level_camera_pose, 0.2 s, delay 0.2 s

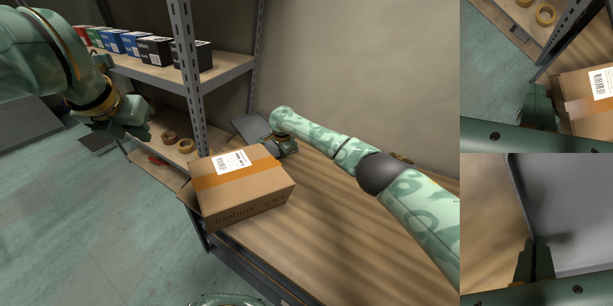R 233 477 466, 29 95 13, -40 0 92, 3. L -203 231 286, 2 91 42, 100 0 -6, 0. Base. Head 3 45. Camera 498, 0 71 71, 100 0 0
R558619366529595513460500592003 L449558322502591542600500494000 B500500500 E500500

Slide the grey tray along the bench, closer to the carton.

R569619364527595516448500585000 L449558321
